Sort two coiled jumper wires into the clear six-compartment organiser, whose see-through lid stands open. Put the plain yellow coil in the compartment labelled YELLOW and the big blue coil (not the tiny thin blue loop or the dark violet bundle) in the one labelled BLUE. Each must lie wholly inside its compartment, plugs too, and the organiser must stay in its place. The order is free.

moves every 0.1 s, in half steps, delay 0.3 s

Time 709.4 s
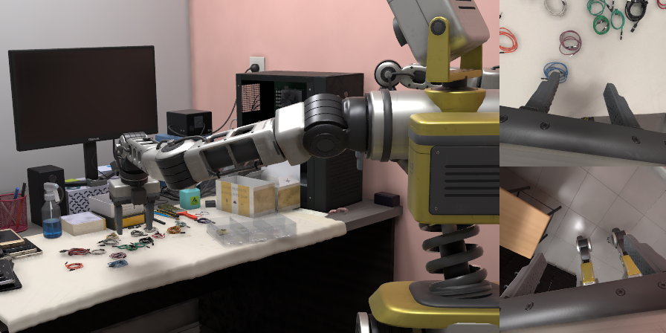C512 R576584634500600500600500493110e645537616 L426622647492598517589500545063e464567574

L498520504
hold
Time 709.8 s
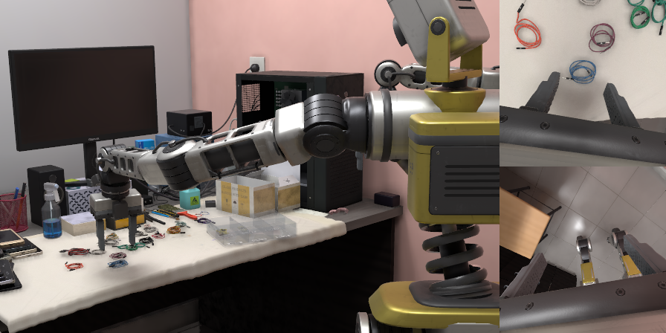C512 R576584634500600500600500493110e645537616 L417628638494599513589499546063e465568576

L500532503498500501494
L498538504500500500500
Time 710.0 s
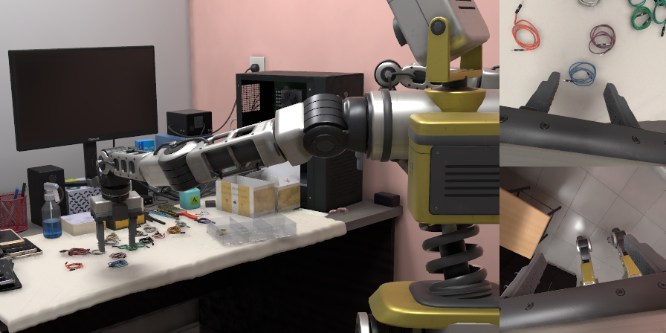C512 R576584634500600500600500493110e645537616 L416630639494599513589500546063e466568576

L495534504
L496530505
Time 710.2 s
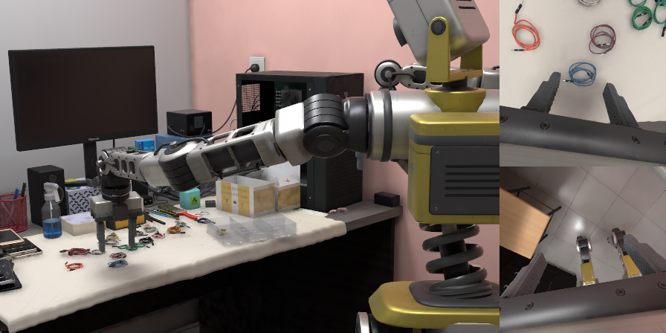C512 R576584634500600500600500493110e645537616 L416631639494599512589500546059e466569577

L498526504
L498514501
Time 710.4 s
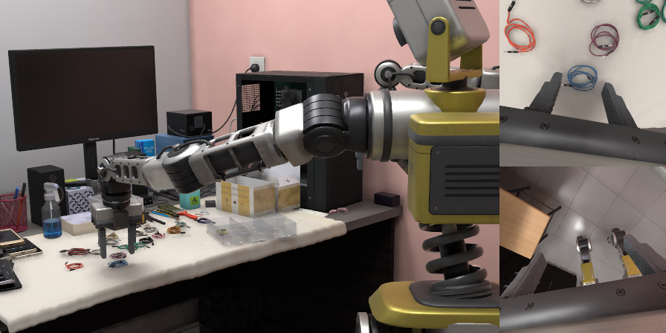C512 R576584634500600500600500493110e645537616 L416635639494599512589500546057e468570579

L500504500
hold
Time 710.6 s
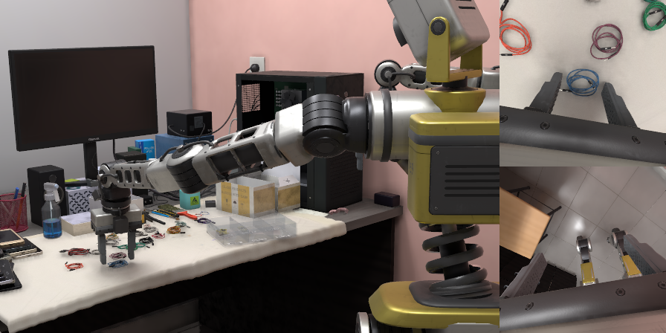C512 R576584634500600500600500493110e645537616 L416638639494599512589500546057e469570583

L500502500500500500467
hold
